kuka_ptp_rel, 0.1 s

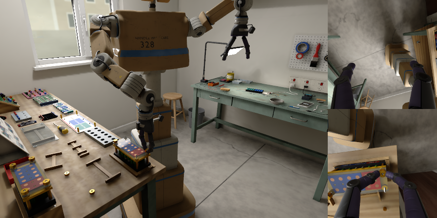R joints 54 11 -52 46 -80 -45 98, 438 -199 892, 0 0 -100, 98 18 0, 10, tips 0 -13 145, 0 14 146. L joints 135 39 -116 108 -84 33 -117, 362 305 1242, 0 0 -100, 0 -100 0, 126, tips 0 75 146, 0 -74 147. Torso joints 666. Base. Camera 1157 -441 1371, -85 38 -36, 41 91 0

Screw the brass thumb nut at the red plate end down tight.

R: PTP_REL {A1 -0.01, A2 -0.03, A3 0.04, A4 -0.03, A5 -0.19, A6 -0.04, A7 0.20}
R: GRIP(0.0)
